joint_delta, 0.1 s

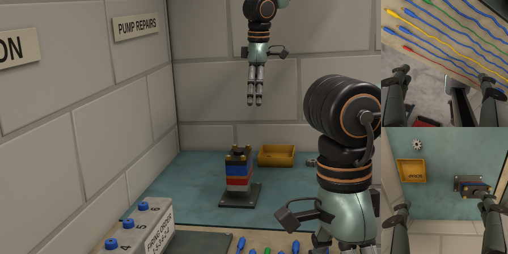R joints -25 88 103 78 -64 -52, 397 -532 259, 6 -5 -100, 39 92 -2, 126, tips 0 -75 146, 12 74 147, -12 74 147. L joints 24 0 77 0 -101 90, 545 237 162, 0 0 -100, 0 -100 0, 126, tips 0 75 145, 12 -74 147, -12 -74 147. Torso joints 898. Base. Camera 789 687 521, -15 -95 -26, -98 18 -8

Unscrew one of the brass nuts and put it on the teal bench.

R555425485436441581500 L500500500500500500500 B500500500
